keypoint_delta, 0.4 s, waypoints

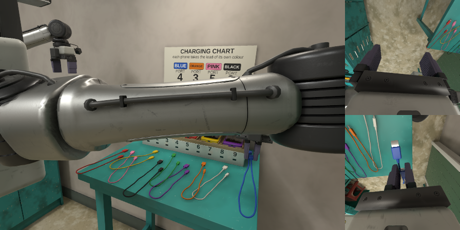R 241 241 513, -1 100 0, 93 0 -37, 14. L -500 25 893, -1 100 0, 90 1 -43, 94. Base. Camera 383, 1 24 97, 100 -3 0

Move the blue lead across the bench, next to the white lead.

R519589540506499501497499504 L500500500 B500500500
